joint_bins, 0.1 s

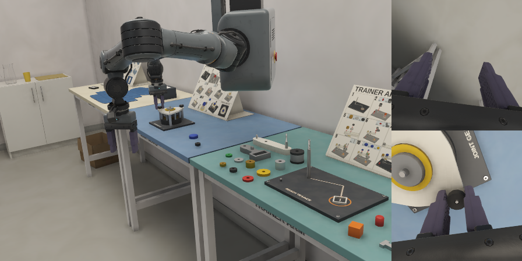R joints 87 47 -104 46 -76 10 152, 567 -526 95, 0 0 -100, 88 47 0, 24. L joints 121 65 -129 125 -74 4 56, 379 340 172, 0 0 -100, 100 -1 0, 67. Torso joints 472. Base. Camera -188 1470 601, 26 -92 -30, -97 -25 -7

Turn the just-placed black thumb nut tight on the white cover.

128 128 128 128 128 128 128 95 128 128 128 128 128 128 128 182 128 128 128 128
